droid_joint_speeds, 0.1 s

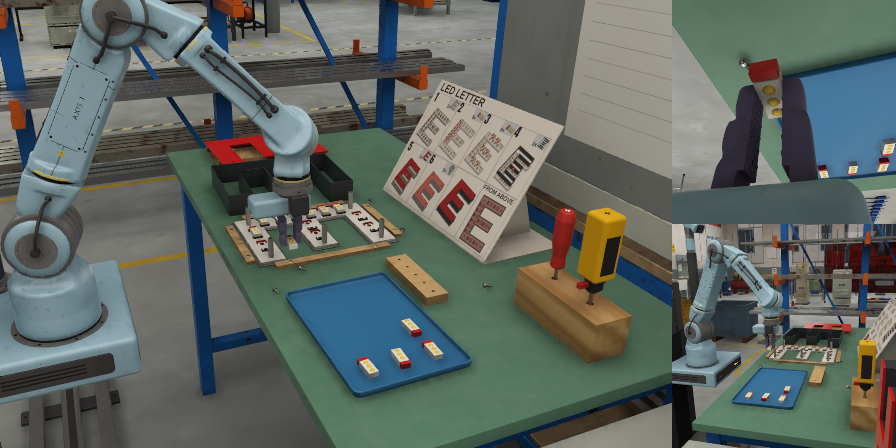R joints 12 20 -5 115 -12 53 59, 475 -123 93, 1 0 -100, 100 -2 1, 14. Torso joints 442. Base. Camera 124 -1144 622, 35 83 -42, 92 -39 1

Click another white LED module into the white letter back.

[-0.49, -0.12, 0.07, 0.18, -0.06, -0.07, 0.58, 1.00, 0.000, 0.000, 0.000, 0.00]
